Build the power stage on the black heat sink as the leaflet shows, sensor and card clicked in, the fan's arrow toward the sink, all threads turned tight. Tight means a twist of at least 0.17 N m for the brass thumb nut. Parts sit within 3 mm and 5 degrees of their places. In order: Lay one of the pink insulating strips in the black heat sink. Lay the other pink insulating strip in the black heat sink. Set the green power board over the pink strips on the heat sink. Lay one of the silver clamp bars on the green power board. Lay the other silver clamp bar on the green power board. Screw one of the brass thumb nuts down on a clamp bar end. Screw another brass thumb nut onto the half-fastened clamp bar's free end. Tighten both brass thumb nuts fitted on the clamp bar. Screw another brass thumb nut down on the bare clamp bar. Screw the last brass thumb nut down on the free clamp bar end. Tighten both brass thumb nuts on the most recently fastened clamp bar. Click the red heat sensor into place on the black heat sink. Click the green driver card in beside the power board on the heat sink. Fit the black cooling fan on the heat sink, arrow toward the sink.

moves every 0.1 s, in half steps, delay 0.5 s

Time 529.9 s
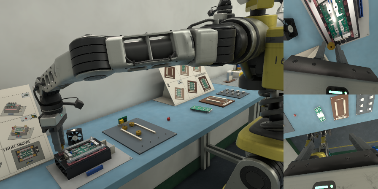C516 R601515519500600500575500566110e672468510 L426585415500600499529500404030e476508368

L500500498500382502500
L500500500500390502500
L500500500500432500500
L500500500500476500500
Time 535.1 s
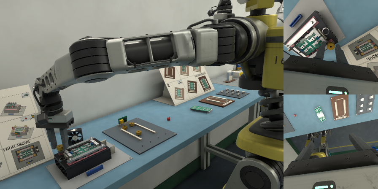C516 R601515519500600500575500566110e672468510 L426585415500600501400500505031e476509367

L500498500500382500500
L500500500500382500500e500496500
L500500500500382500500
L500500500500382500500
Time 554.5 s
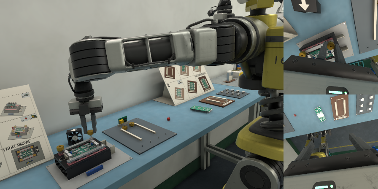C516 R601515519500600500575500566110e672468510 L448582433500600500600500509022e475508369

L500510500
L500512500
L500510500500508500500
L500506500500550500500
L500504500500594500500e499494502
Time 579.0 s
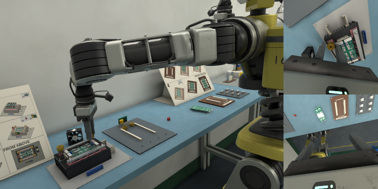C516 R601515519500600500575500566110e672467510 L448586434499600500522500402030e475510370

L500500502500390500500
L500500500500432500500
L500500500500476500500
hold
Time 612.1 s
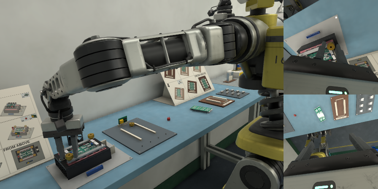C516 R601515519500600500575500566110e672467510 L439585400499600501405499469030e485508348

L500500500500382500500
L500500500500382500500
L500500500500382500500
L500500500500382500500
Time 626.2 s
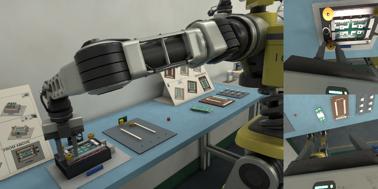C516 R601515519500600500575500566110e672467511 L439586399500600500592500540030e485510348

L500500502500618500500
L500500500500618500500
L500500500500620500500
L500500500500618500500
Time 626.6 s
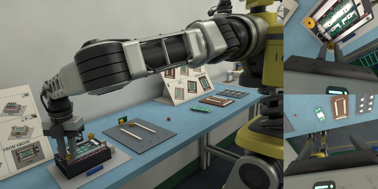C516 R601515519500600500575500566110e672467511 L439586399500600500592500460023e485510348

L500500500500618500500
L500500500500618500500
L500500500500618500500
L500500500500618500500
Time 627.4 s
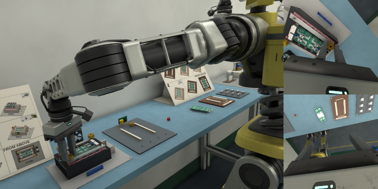C516 R601515519500600500575500566110e672467511 L439586399499600500450500413023e485510348

L500500500500618500500
L500500500500618500500e496494501
L500500500500618500500
L500500500500618500500
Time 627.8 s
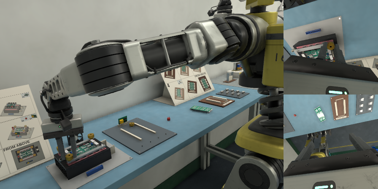C516 R601515519500600500575500566110e672467511 L439586400500600501400500496023e485510348

L500500500500618500500
L500500500500618500500
L500500500500618500500
L500500500500620500500
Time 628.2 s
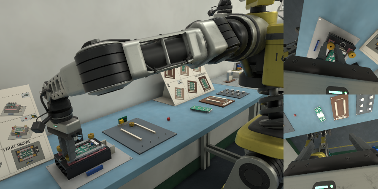C516 R601515519500600500575500566110e672466511 L439586400500600500435500576023e485510348

L500500500500610500500
L500500500500568500500
L500500500500524500500
hold
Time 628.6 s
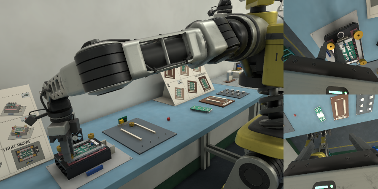C516 R601515519500600500575500566110e672467511 L439586399501600500518500598023e485510348

hold
L500500500500500500510
L500500500500500500508
hold
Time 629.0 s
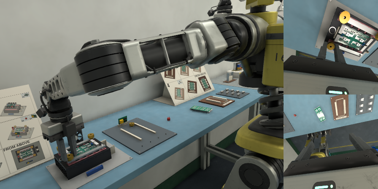C516 R601515519500600500575500566110e672467511 L439586399500600500566500575023e485510348

hold
L500496500500496500500
L500476502500482500500
L505458511500464500500
L522456540500442500500
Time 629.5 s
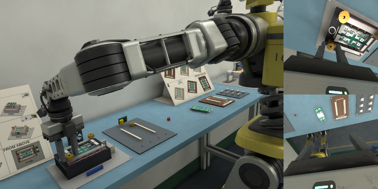C516 R601515519500600500575500566110e672467511 L439586399500600500566500575031e485510348

L538464573500426500500
L549480593500416500500e476510539
L553492602500408500500
L556496606500406500500
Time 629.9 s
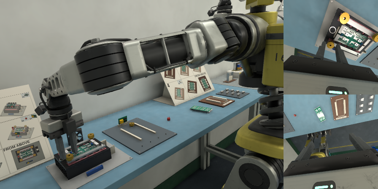C516 R601515519500600500575500566110e672467511 L440581400500600500555500584031e485509347

L556500606500406498500
L556500604500406498500
L556500604500406500500
L556500606500406500500
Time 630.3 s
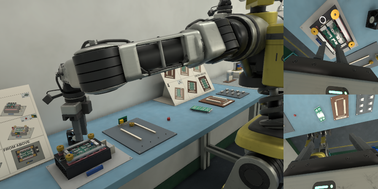C516 R601515519500600500575500566110e672467511 L450576419500600500496500600031e481511355

L556500606500406500500
L556502604500408500500e497520597
L555504602502408500500e503514598
L550510599502410500500e513520596
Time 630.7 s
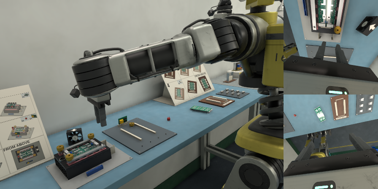C516 R601515519500600500575500566110e672467511 L462576442500600500432500573031e476518372

L546520590500418500500
L537536567500432500500
L525548543500448500500
L511546522502472500500
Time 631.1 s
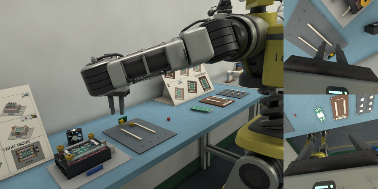C516 R601515519500600500575500566110e672467511 L475576466500600500401500512031e475522393

L504538507
L500522500
hold
hold
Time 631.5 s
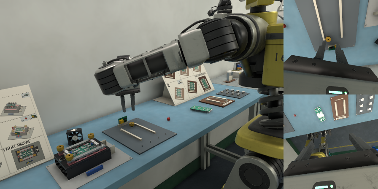C516 R601515519500600500575500566110e672467511 L483583481500600499408500460031e480528409

L500502498
L500508500
L500522500
L500532500
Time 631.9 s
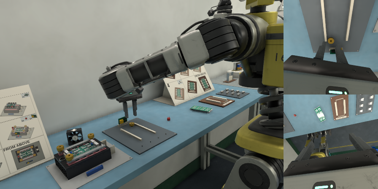C516 R601515519500600500575500566110e672467511 L483588482500600501410500457031e481531410

L500534500
L500530500
L500522500
L500514500
L500508500
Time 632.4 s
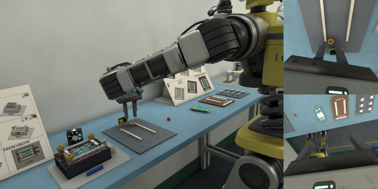C516 R601515519500600500575500566110e672467511 L483592482500600500410500457031e481533410

hold
hold
hold
L500500500500500500480
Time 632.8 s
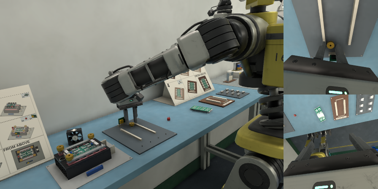C516 R601515519500600500575500566110e672467511 L483598482500600500410500457031e482535410

hold
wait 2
L500486500
L500462500
L499436494500492500500
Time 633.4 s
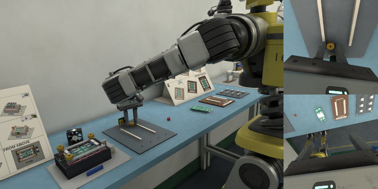C516 R601515519500600500575500566110e672467511 L483598482500600501410500457023e483535410

L494416483498478500500e479462482
L486422460498452500500
L476448434500420500500
L472474416500398498500
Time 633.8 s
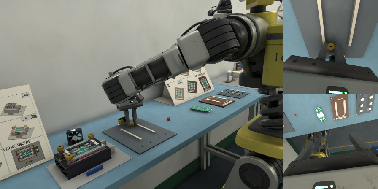C516 R601515519500600500575500566110e672467511 L483596482500600501410500457022e482534410

L470488410500392498500
L470496410500392500500
L468500409500392500500e499486412
L468500409498392499500e504480413
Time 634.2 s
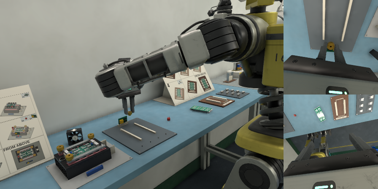C516 R601515519500600500575500566110e672467511 L481580476499600501425500434022e477528401

L470500409500392498500e510478413
L470500410500392500500e515476416
L468502409498392500500e518470420
L471504414498396500500e520466427
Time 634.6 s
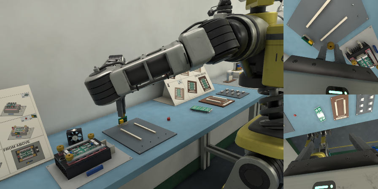C516 R601515519500600500575500566110e672467511 L474578456499600501496501400022e476527381

L473508422500406500500
L479514437500422500500
L486520458500440500500
L493518479500462500500
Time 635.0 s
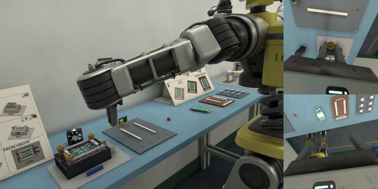C516 R601515519500600500575500566110e672467511 L467578436500600500571500430022e479521362

L496508493500484500500
hold
L500500500500500500500
hold
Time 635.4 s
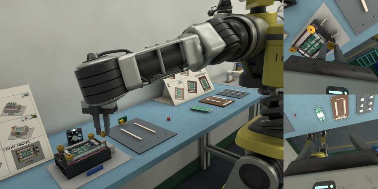C516 R601515519500600500575500566110e672467511 L462579421500600500598500483022e483516353

hold
L500502500
L500506500
L500510500
L500512502
L500512500
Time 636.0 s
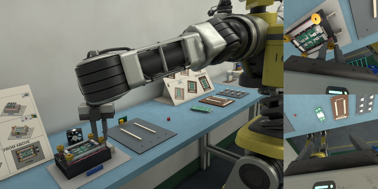C516 R601515519500600500575500566110e672467511 L461582418500600500600500500022e483515351

L500508500500526500500
L500504500500574500500
L500502500500608500500
L500502500500616500500
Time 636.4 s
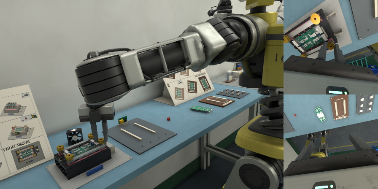C516 R601515519500600500575500566110e672467511 L461584418500600500600500500022e483516351

L500502500500618500500
L500502500500618500500
L500502500500618500500
L500502500500618500500
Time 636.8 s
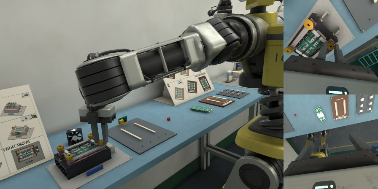C516 R601515519500600500575500566110e672467511 L461585418500600500589500454022e483516351

L500502500500618500500
L500502500500618500500
L500502500500618500500e499496502
L500502500500618500500
